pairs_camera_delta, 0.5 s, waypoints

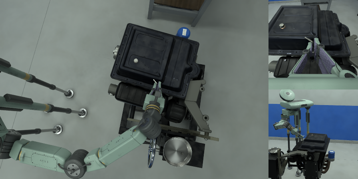R 110 -15 876, 20 -66 72, 96 26 -3, 4. Camera 1885, 0 -17 -99

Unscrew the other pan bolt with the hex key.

position x=+1 y=-2 z=-8 rotation rx=+0.0 ry=-0.7 rz=-8.7 grip=-4
